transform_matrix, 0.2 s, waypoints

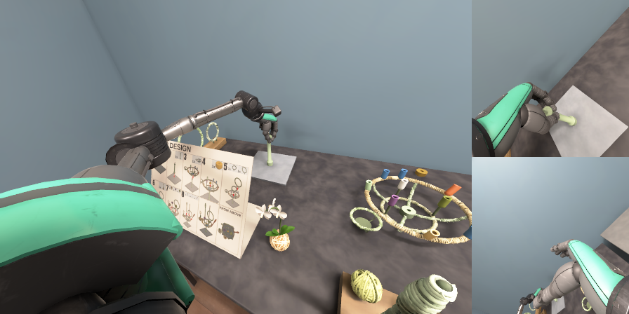R 471 -224 535, 12 99 4, 99 -12 -5, 96, tips 15 -12 123, 21 106 124, 4 106 125, -13 107 122, -28 104 102. L 633 467 154, -1 2 -100, -100 -8 1, 4, tips 21 -38 123, 22 -54 123, 5 -59 123, -10 -42 56, -22 -42 51. Base. Head 48 28. Camera 152 67 521, 48 66 -57, 73 -67 -15
right matrix: 0.046 0.992 0.120 0.471 -0.048 -0.118 0.992 -0.224 0.998 -0.051 0.042 0.535; gripper: 0.096; thumb: 0.015 -0.012 0.123; index: 0.021 0.106 0.124; middle: 0.004 0.106 0.125; ring: -0.013 0.107 0.122; little: -0.028 0.104 0.102
left matrix: 0.084 -0.996 -0.007 0.633 -0.996 -0.084 0.017 0.467 -0.017 0.006 -1.000 0.154; gripper: 0.004; thumb: 0.021 -0.038 0.123; index: 0.022 -0.054 0.123; middle: 0.005 -0.059 0.123; ring: -0.010 -0.042 0.056; little: -0.022 -0.042 0.051
base: 0.000 0.000 0.000
head: 0.843 0.481

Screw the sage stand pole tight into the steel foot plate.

right matrix: 0.045 0.992 0.121 0.471 -0.047 -0.119 0.992 -0.223 0.998 -0.051 0.041 0.535
left matrix: -0.312 -0.950 0.003 0.631 -0.950 0.312 -0.001 0.473 0.000 -0.003 -1.000 0.156; gripper: 0.000; thumb: 0.013 -0.050 0.118; middle: 0.005 -0.051 0.120; little: -0.021 -0.041 0.051
head: 0.842 0.480
